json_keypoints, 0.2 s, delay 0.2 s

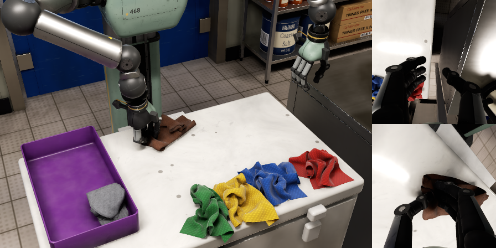R 444 -152 872, -15 18 -97, -61 75 24, 5, tips 0 -9 142, 23 11 145, 0 14 146, -23 12 145. L 555 368 1003, 0 1 -100, 0 100 1, 34, tips 0 26 145, 23 -25 147, 0 -25 147, -23 -25 147. Base. Camera 1524 -527 1780, -72 34 -60, 43 90 0
{"right": {"points": [462.4, -173.8, 988.4, 451.6, -161.4, 868.9, 436.1, -142.2, 875.0], "thumb": [0.0, -9.4, 142.0], "index": [23.0, 10.5, 144.9], "middle": [0.0, 13.8, 145.8], "ring": [-23.0, 11.8, 145.3]}, "left": {"points": [555.1, 366.8, 1122.5, 555.0, 394.9, 1002.8, 554.8, 341.1, 1002.3], "thumb": [0.0, 26.4, 145.0], "index": [23.0, -24.8, 146.7], "middle": [0.0, -25.1, 147.0], "ring": [-23.0, -24.7, 146.7]}, "base": [0.0, 0.0, 0.000]}

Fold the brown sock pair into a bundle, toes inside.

{"right": {"points": [460.0, -170.9, 986.7, 447.3, -156.7, 867.8, 435.1, -141.6, 872.6], "thumb": [0.0, -3.6, 139.8], "index": [23.0, 7.5, 143.9], "middle": [0.0, 6.8, 143.8], "ring": [-23.0, 8.4, 144.0]}, "left": {"points": [555.5, 366.8, 1122.4, 555.4, 394.7, 1002.6, 555.1, 341.2, 1002.1], "thumb": [0.0, 26.5, 144.9], "middle": [0.0, -25.2, 146.9], "ring": [-23.0, -24.8, 146.6]}, "base": [-0.2, 0.0, 0.000]}
